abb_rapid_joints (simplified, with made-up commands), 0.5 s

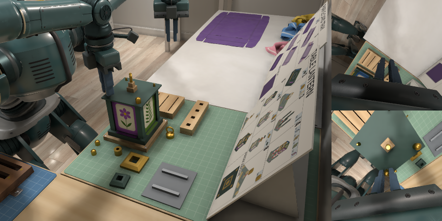R joints 131 24 -104 113 -54 80 22, 332 -43 168, 0 0 -100, 86 -51 0, 14. L joints 135 61 -110 111 117 -101 -16, 381 283 201, 0 0 -100, 91 42 0, 11. Torso joints 257. Base. Camera 761 -589 563, -35 74 -57, 91 41 -3
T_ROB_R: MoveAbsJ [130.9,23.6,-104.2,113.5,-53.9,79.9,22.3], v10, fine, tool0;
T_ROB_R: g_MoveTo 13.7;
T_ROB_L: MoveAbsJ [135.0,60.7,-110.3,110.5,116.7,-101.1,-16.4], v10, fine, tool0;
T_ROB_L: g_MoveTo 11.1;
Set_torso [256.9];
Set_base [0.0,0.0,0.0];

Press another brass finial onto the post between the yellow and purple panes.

T_ROB_R: MoveAbsJ [129.1,23.4,-105.6,115.1,-56.4,77.5,23.3], v30, fine, tool0;
T_ROB_R: g_MoveTo 6.7;
T_ROB_L: MoveAbsJ [134.9,60.5,-110.4,110.3,116.7,-101.1,-16.5], v10, fine, tool0;
